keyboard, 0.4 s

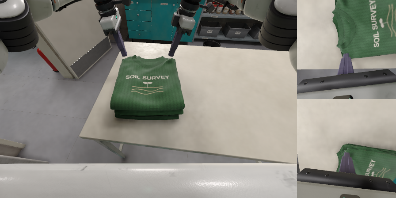R 116 310 498, -17 99 0, 0 0 -100, 0. L -123 312 501, 17 99 1, 0 1 -100, 0. Base. Head 0 55. Camera 1224, 0 82 57, 100 0 0

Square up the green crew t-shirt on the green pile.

R> d8 f13 w3 i1 z35 L> a1 f13 w4 i1 z26
